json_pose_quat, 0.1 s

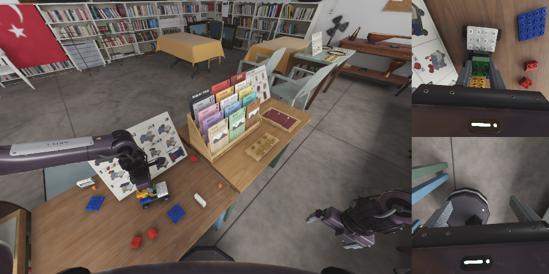R 236 -451 104, -1 0 -100, -63 -77 0, 110. L 410 254 110, 0 0 -100, -92 -38 0, 30. Base. Head 0 46. Camera 134 -1 715, 70 0 -72, 0 -100 0
{"right": {"position": [0.236, -0.451, 0.104], "rotation": [0.001, -0.942, 0.337, 0.003], "gripper": 0.110}, "left": {"position": [0.410, 0.254, 0.110], "rotation": [0.000, 0.832, -0.555, -0.001], "gripper": 0.030}, "base": [0.000, 0.000, 0.000], "head": [-0.001, 0.798]}

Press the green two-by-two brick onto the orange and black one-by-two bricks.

{"left": {"position": [0.410, 0.255, 0.101], "rotation": [0.000, 0.832, -0.554, 0.000], "gripper": 0.000}, "head": [0.001, 0.800]}
